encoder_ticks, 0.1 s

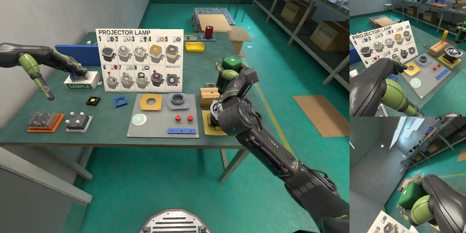R joints 30 30 -39 130 -30 -78 146, 540 -162 284, 91 42 1, 42 -91 -1, 10, tips 15 30 123, 21 58 124, 5 51 124, -13 56 121, -27 73 109. L joints 54 71 -26 100 111 -79 17, 440 293 288, -21 -54 -82, -93 36 1, 96, tips 15 12 123, 21 -106 124, 4 -106 125, -13 -107 122, -28 -104 102. Torso joints 398. Base. Head -1 51. Camera 98 0 554, 63 -1 -78, -2 -100 0
2391,2388,1602,3523,1711,1156,3705,10,15,30,123,21,58,124,5,51,124,-13,56,121,-27,73,109,2658,2854,1749,3184,3310,1146,2238,96,15,12,123,21,-106,124,4,-106,125,-13,-107,122,-28,-104,102,398,0,0,2048,2038,2626

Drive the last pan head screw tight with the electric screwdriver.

2392,2389,1604,3523,1715,1155,3702,0,15,55,115,21,45,120,5,49,123,-12,52,120,-27,73,109,2657,2855,1749,3184,3311,1146,2238,96,15,12,123,21,-106,124,4,-106,125,-13,-107,122,-28,-104,102,398,0,0,2048,2038,2626
